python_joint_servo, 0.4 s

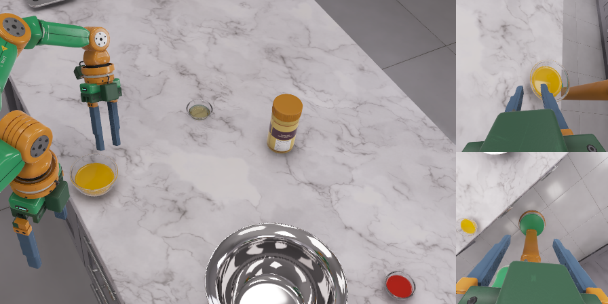R joints 144 1 -101 74 -36 97 -108, 278 25 348, 0 0 -100, 0 -100 0, 80. L joints 80 109 -113 66 142 -76 -89, 192 433 81, 29 -50 -82, -52 -80 30, 32. Torso joints 915. Camera 627 -453 1227, -12 63 -77, 96 27 7
right.servo_j([2.512, 0.009, -1.756, 1.288, -0.624, 1.696, -1.891])
right.gripper.move(0.080)
left.servo_j([1.400, 1.899, -1.977, 1.159, 2.477, -1.332, -1.548])
left.gripper.move(0.032)
torso.move(0.915)

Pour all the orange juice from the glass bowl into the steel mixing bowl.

left.servo_j([1.411, 1.879, -2.048, 1.214, 2.504, -1.240, -1.545])
